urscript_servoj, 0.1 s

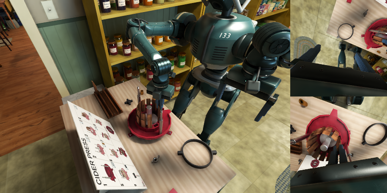R joints 101 14 -104 90 -79 79 54, 454 -8 937, 0 0 -100, -33 94 0, 6. L joints 113 59 -89 109 -71 106 -127, 400 269 1096, -1 0 -100, 0 -100 0, 110. Torso joints 370. Base. Camera 828 327 1438, -49 -57 -66, -74 67 -4
servoj([1.7692, 0.2448, -1.8210, 1.5656, -1.3704, 1.3720, 0.9432]) # right
rq_move(241) # right
servoj([1.9793, 1.0297, -1.5504, 1.8958, -1.2380, 1.8542, -2.2234]) # left
rq_move(0) # left
set_torso([0.370])
set_base([0.000, 0.000, 0.0000])

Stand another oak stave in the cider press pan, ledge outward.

servoj([1.7646, 0.2406, -1.8233, 1.5617, -1.3737, 1.3688, 0.9437]) # right
rq_move(255) # right
